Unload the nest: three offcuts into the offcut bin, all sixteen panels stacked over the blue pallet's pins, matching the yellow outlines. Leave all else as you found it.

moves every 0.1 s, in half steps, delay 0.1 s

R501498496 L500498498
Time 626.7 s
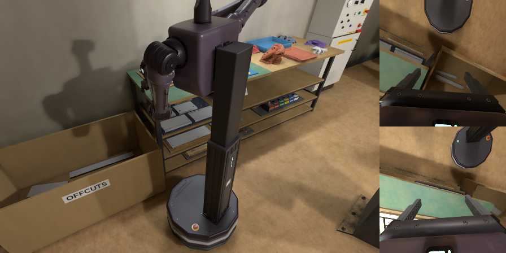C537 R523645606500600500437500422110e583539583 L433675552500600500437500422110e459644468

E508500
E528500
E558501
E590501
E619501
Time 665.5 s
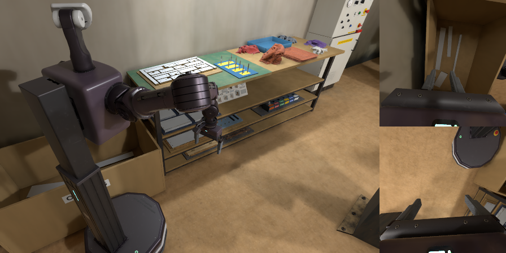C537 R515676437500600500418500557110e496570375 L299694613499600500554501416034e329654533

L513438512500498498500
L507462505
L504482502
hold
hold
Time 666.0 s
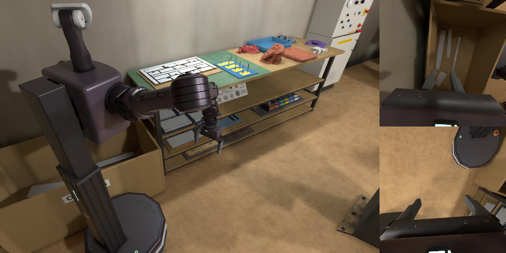C537 R515676437500600500418500557110e496570375 L301685616500600500555500416034e327651535

hold
L501498496
hold
B501499500
B505498500
B511496500
B517493500
B523490500
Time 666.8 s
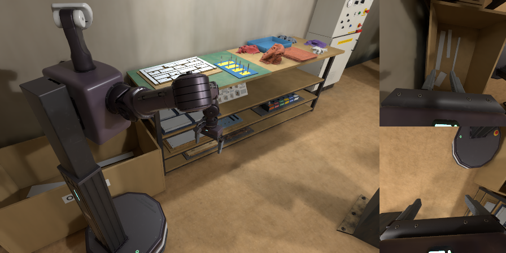C537 R517675438500600500418500557110e500570377 L303685617500600500555500416034e331651538

B528488500
B533487500
B537485500
B541483500
B545482500
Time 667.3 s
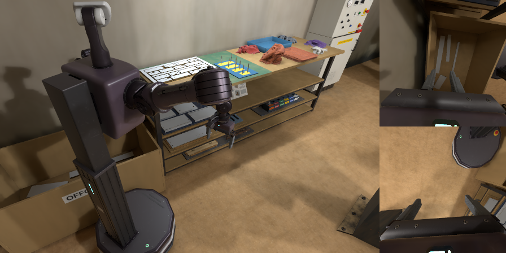C537 R533675449500600500418500557110e517570388 L320685627500600500555500416034e348651548

B549480500
B551479501
B554478501
B555478500
B557477500
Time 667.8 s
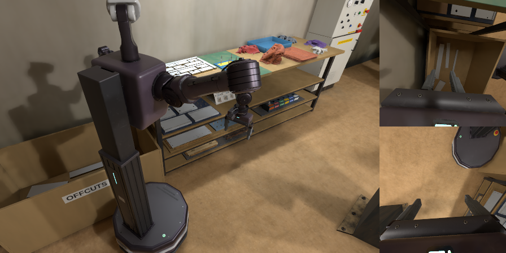C537 R559676466500600500418500557110e542570405 L345685644500600500555500416034e374651565

B557476500
B557476500
B556477500
B555478500
B553478500
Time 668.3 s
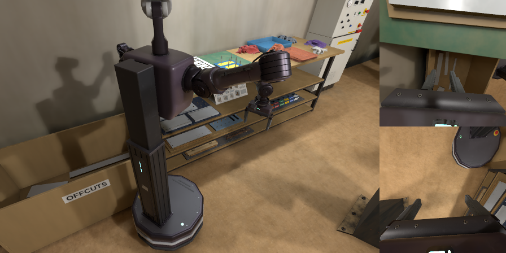C537 R587676484500600500418500557110e571570423 L373685662500600500555500416034e402651583

B551479500
B549480500
B545482500
B541483500
B537485501
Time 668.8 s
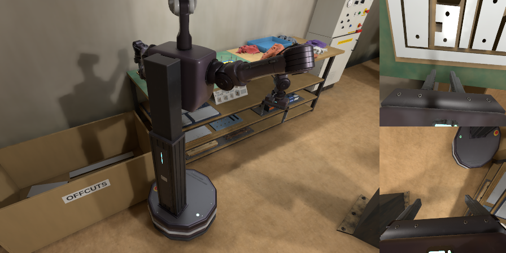C537 R612676500500600500418500557110e594570438 L398685678500600500555500416034e426651598

B532487501
L498498498 B527489500
B522491499
B517493500
B511495500
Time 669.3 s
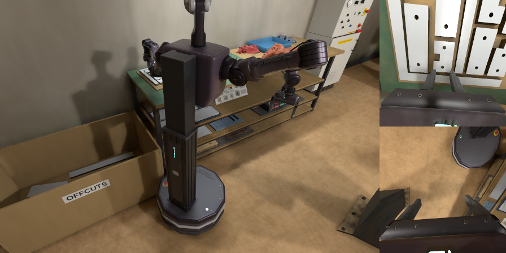C537 R626676509500600500418500557110e607570447 L411685687500600500555500416034e438651607

B505498500
B505501500
B512504500
B523508500
B533512500
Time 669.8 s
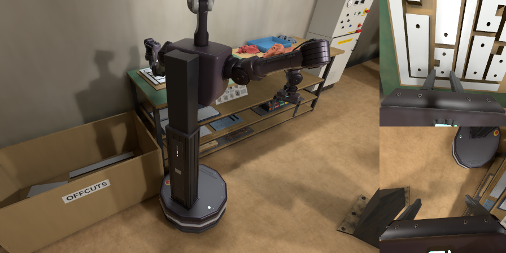C537 R628675512500600500418500557110e610570453 L413684690500600501555501417034e441651613

B541515500
B546516500
B548516500
B548516500
B544516500
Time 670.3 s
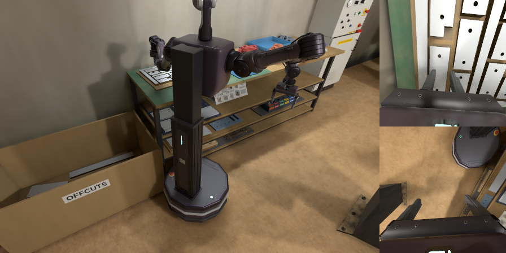C537 R635676538500600500418500557110e617570478 L421685716500600500555500416034e448651638

B538514500
B530511500
B521507500
B510503500
hold
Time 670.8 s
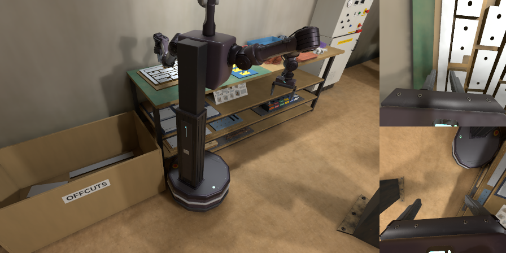C537 R640676556500600499418500557110e620569493 L425685734500600500555500416034e452651653

hold
hold
hold
hold
hold
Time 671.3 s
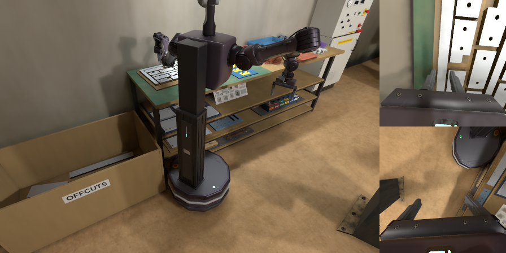C537 R640676555500600500418500557110e621570492 L426685733500600500555500417034e452651652

hold
hold
hold
L500498498e499490508
Le496480514
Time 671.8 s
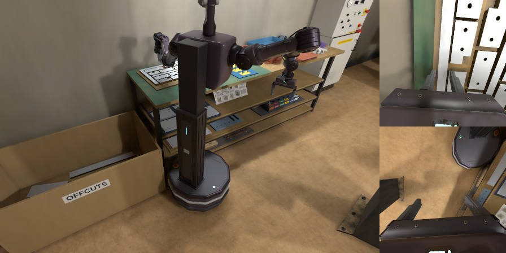C537 R640675555500600500418500557110e621570492 L426685733500600500555500416034e452650653

Le494476515
Le496476518
Le498474518
Le501472520
Le503470521
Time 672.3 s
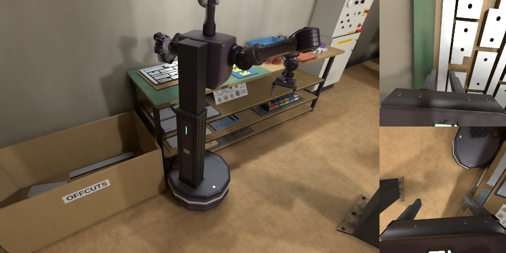C537 R640675555500600500418500557110e621570492 L426685733500600500555500416034e451643657

Le507470521
Le509468521
L503502494496500498500e515464526
L513512481485500490500e522454531
L524520467476500485500e530444534
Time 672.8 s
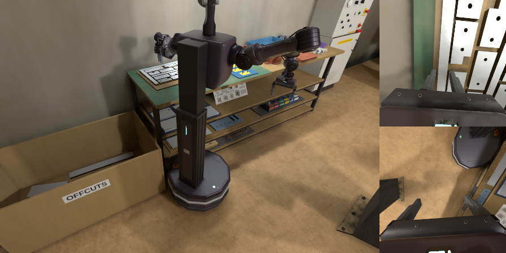C537 R640676555500600500418500557110e621570492 L426686732502600498555497416034e454634664

L530520456472500482500e530444530
L528520459474500482500e520464519
L515518476485500490500e509488507
L503514490e504502501
L496508499
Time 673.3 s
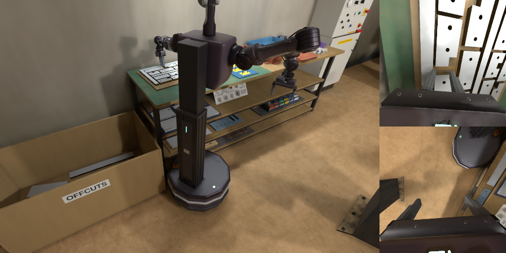C537 R640676555500600500418500557110e621570492 L432691725514597479553474419034e458626668

L493508505
L491508509
L493506507
L498498502
L496492501504500503500
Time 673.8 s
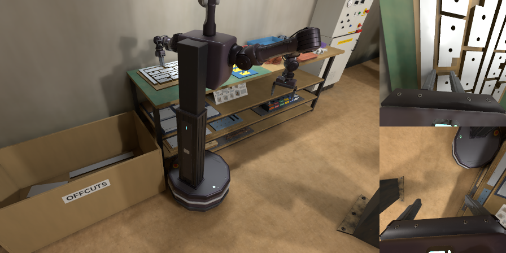C537 R640676555500600500418500557110e621570493 L430691727514597479553475419034e457626668

L486490516515500508500
L478492531524500515500
L475494537528500520500e504540486
L476494531524500517500
L486496516515500510500
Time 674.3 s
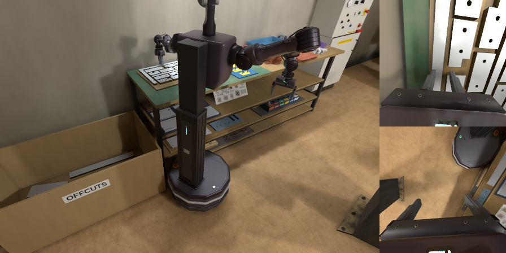C537 R640676555500600500418500557110e621570492 L426690734503600496555495416034e458633665

hold
hold
L501498496
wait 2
L501496494
hold
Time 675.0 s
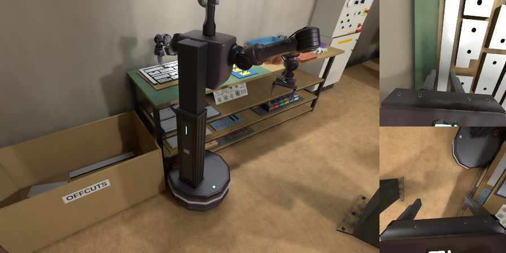C537 R640676555500600500418500557110e621570492 L425690736500600500555500416034e458634665

hold
hold
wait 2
L501500496500502500500
L503504496500504500500e501510496
L503512496e503518492
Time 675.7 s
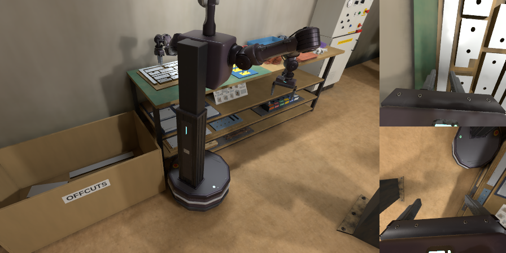C537 R640676555500600500418500557110e621570492 L425690735500600500554500416034e458635664

L503518496e505516493
L501520496
L500518498500500500466
L500514498
L501510496
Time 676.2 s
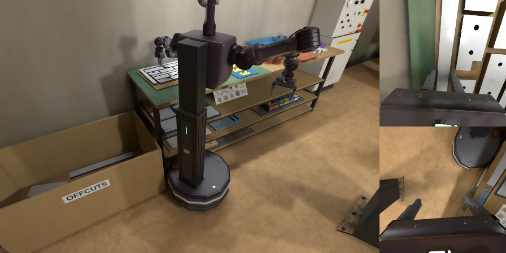C537 R640676555500600500418500557110e621570492 L425696735500600500553500415034e459638663

hold
hold
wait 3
L500486498
L500472498
L499452496
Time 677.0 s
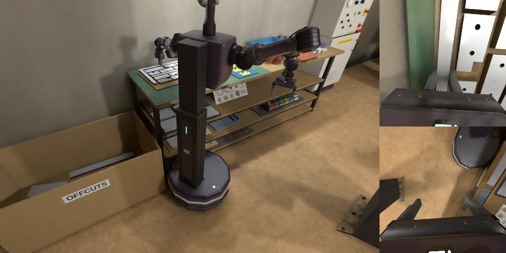C537 R640676555500600500418500557110e621570492 L425695735500600500553500415027e459638663

L501440496e474494497
L501450496e473502490
L501468494e485502494
L501482496
hold
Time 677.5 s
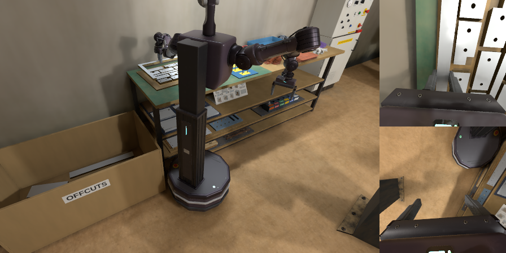C537 R640675555500600500418500557110e621570492 L425684735500600500553500415027e453638662

hold
hold
hold
B493498500
B480495500
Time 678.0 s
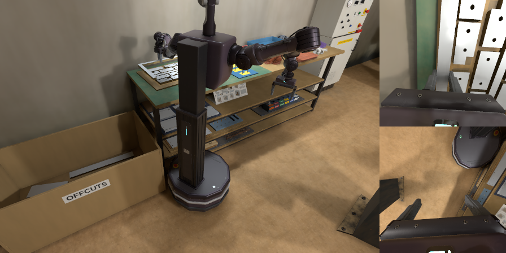C537 R640676555500600499418500557110e620570492 L425685735500600500553500415027e453637661

B466492500
L498488486500500498500 B455490500
B447488500
L501494492 B443487500
B442487500
